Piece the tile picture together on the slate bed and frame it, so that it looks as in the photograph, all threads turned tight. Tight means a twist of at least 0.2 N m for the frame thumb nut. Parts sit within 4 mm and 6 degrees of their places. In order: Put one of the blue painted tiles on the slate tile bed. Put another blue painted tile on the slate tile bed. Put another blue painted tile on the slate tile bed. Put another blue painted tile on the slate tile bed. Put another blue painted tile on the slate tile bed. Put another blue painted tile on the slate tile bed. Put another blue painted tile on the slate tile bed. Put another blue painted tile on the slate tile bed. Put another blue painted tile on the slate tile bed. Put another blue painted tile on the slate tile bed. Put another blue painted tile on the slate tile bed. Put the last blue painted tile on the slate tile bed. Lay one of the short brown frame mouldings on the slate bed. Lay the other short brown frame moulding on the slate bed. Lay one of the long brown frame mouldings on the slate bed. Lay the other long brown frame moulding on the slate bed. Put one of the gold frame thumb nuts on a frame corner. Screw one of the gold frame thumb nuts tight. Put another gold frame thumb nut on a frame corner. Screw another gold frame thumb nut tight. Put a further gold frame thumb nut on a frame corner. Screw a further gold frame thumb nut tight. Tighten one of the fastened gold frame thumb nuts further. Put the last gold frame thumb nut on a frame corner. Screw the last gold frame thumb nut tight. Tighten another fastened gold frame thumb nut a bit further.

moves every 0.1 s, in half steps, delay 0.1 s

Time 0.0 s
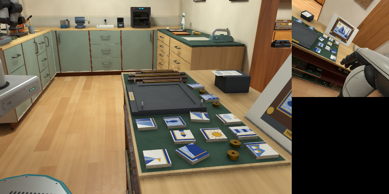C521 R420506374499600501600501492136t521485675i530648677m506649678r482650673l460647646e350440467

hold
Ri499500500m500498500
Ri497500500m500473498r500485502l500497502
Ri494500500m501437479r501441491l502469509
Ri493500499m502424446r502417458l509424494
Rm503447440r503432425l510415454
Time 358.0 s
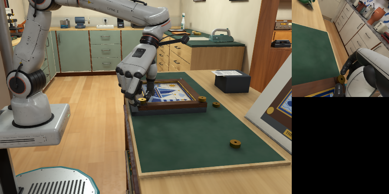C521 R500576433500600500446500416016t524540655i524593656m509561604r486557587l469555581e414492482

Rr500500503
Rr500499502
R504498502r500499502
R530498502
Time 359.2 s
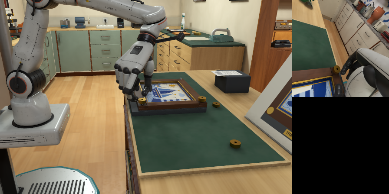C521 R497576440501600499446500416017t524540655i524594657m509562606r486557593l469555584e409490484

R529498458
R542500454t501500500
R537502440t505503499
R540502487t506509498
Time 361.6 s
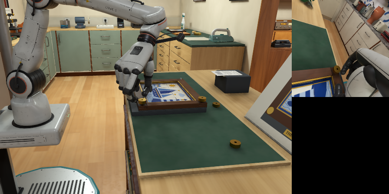C521 R495576438501600499446500416017t524540655i524593656m509562606r486557593l469555584e408490483

R529498455i500500501
R543500453i500501501
R538502441
R540504487t505508499
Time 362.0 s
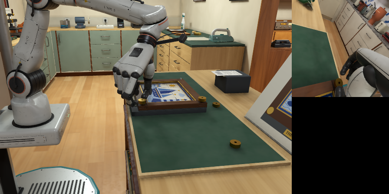C521 R499576430500600501447501415023t520533656i524593657m509562606r486557593l469555584e413492481

R541504552t503508498
R508498567t501502500
R465498544t499499500
R455498546
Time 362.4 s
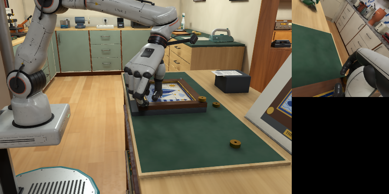C521 R506577434500600500446500416015t526542654i524593657m509562606r486557593l469555584e419494481

R460500560
R457500513i500492497
R454498447i501492497
R487498435i500499500
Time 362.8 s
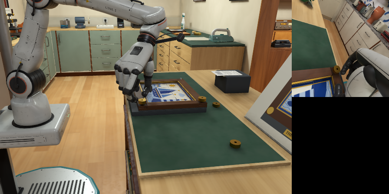C521 R497577440501600499446500416017t524540655i524594657m509562606r486557593l469555584e409490484

R529498455
R543500453
R537502440i500501500
R540504487t505508499
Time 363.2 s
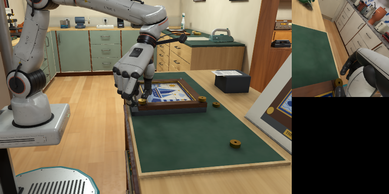C521 R500576428500600501446501416024t522532657i524593657m509562606r486557593l469555584e416493479

R543504553t502508498
R508498567t500502499
R465498544t499499500
R454498544
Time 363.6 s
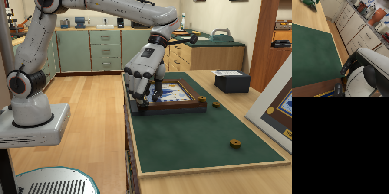C521 R505577434500600499446499416016t525541654i525595657m509562606r486558593l469555584e416493482

R465500561
R488498511i501492498
R505498448i501492498
R507498441i501495498
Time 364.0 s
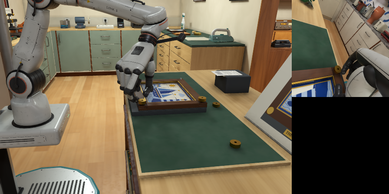C521 R499576441501600499446500416018t524539655i524595657m509562606r486557593l469555584e412491484

hold
Ri499500500
R497498500i500502501
Ri500502501
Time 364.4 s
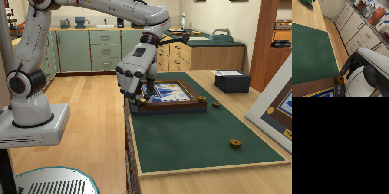C521 R500576433500600500446500416015t524540655i525591655m509562606r486558593l469555584e414492482

hold
R499498499
hold
R499500499
hold
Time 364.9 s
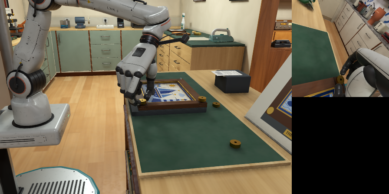C521 R500576433500600500446500416016t524540655i525593656m509562606r486558593l469555584e414492482

hold
R497498500
R514498500
R544500500
R535502505
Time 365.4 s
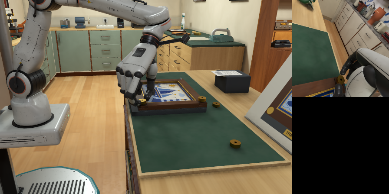C521 R503576433500600500446500416016t524540655i525593656m509562606r486558593l469555584e418494481

R488502514
R457498533
R456498558i499500500
R458500543
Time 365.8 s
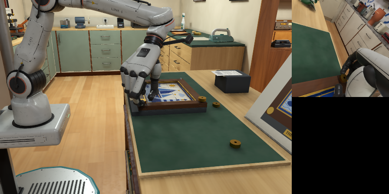C521 R501577437500600500446500416020t524540655i524600658m509562606r486558593l469555584e413491483

R452498476i501491497
R467498434i500497499
R511498445
R541500458i500501500
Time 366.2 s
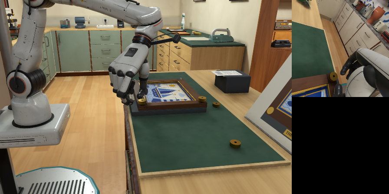C521 R494577434501600500446501416016t524540655i524593656m509562606r486558593l469555584e408490483

R541500441
R536502460t506507499
R543502522t503510497
R530498566
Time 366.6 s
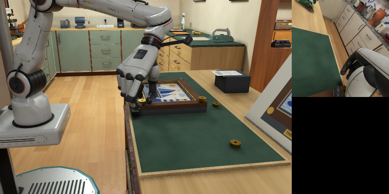C521 R503577426500600501446500416017t525539655i524594656m509562606r486558593l469555584e419495479

R485498553t499500500
R457498541
R456498561
R476498542i500495499
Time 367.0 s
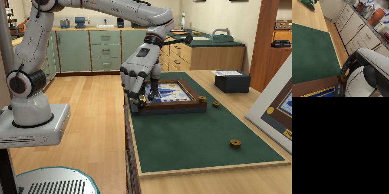C521 R502577435500600499446500416018t525541654i524598657m509562606r486558593l469555584e415492482

R498498474t500499500i501491498
R506498439i501493498
R507496458
Ri500498500
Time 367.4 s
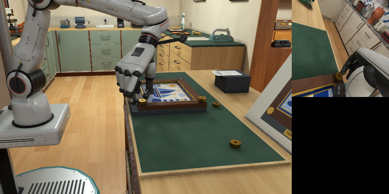C521 R499577434500600500446500416016t524540654i524593656m509562606r486558593l469555584e413492482

Ri500502501
hold
R499494499
R499486499
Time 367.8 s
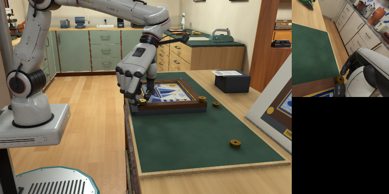C521 R500576433500600500446500416016t524540654i525593656m509562606r486557593l469555584e414492482

R497472500
R497460500
R497454500
R497456500
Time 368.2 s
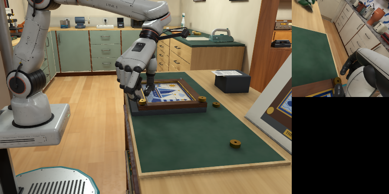C521 R500571433500600500446500416017t524540654i525593657m509562606r486557593l469555584e412491482

R500462500
R500468500
R497478500
R497490500
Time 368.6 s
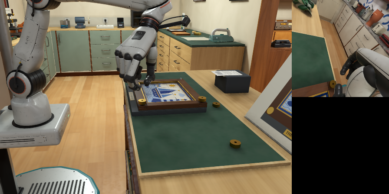C521 R500563433500600500446500416017t524540654i525593657m509562606r486557593l469555584e412491482

hold
hold
hold
B500496500
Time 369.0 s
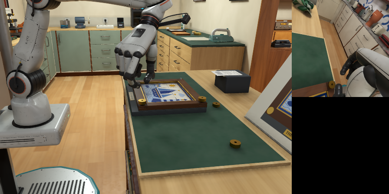C521 R500562433500600500446500416017t524540654i525593657m509562606r486557593l469555584e412491482

B500485500
B500469500
B501456500
B501448500
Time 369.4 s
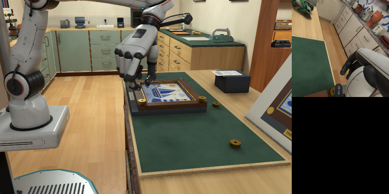C521 R501561425500600499446500416017t524540654i525593657m509562606r486557593l469555584e412491476

B501446500
B500450500
B500458500
B500473500
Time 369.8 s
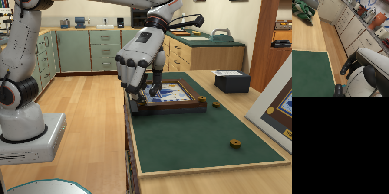C521 R504562399500600500446500416017t524540654i525593657m509562606r486558593l469555584e416491449

hold
hold
hold
hold
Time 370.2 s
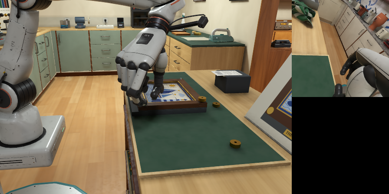C521 R505561398500600500446500416017t524540654i525593657m509562606r486557593l469555584e417491446

hold
hold
hold
R511494497500484500500t499498500i499503500
R524490493500466500500t499497500
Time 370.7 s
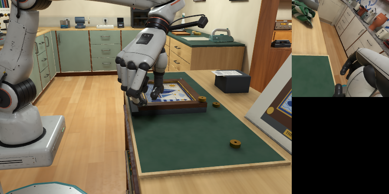C521 R505562397500600500446500416017t524540654i525593657m509562606r486557593l469555584e417491446

R536486491500450500500
R544484488499438499500t500499500
R548486487499436496500
R548488487499434496500
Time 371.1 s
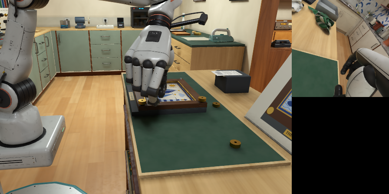C521 R514559395499600500484500401021t524537654i524596657m509562606r486557593l469555584e413490447

R548490487499434496500
R547492488499434496500
R548494487499434496500
R546494487500438494500
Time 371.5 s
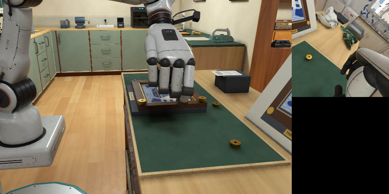C521 R525558392498600500533501406021t524537654i524596657m509562606r486557593l469555584e410489446

R543496487500442494500
R538496488500446494500
R534494489500452494500
R531494489500456494500
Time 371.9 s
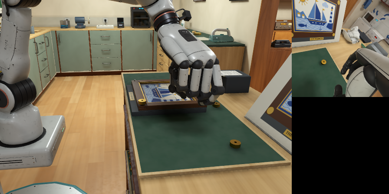C521 R534558390498600500570502428021t524537654i524596657m509562606r486558593l469555584e411490443

R530496491499460496500
R528498492499460496500
R528498492502462496500
R527500491502462496500
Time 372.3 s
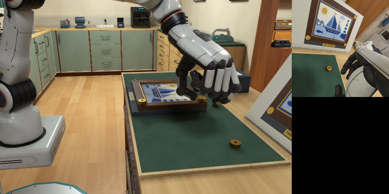C521 R541558388499600499589501453021t524537654i524596657m509562606r486557593l469555584e415492439

R527504491500462497500
R527508491500462497500
R528514492501462499500
R528520492501460499500
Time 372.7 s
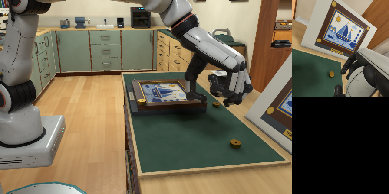C521 R547560386499600499598501481021t524537654i524596657m509562606r486557593l469555584e423496433

R531526492501458499500
R531532492501456499500
R533540491501454499500
R533544491503456497500
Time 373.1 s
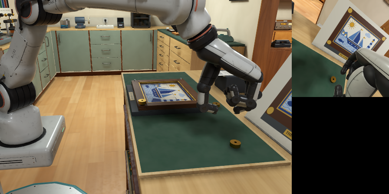C521 R553565384499600499600501509021t524537654i524596657m509562606r486557593l469555584e431502427

R526540492503464497500
R519530493501472499500
R510514499501484499500
hold
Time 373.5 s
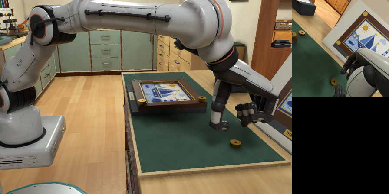C521 R560574383500600500593500536021t524537654i524596657m509562606r486557593l469555584e442515418

hold
hold
hold
hold
hold
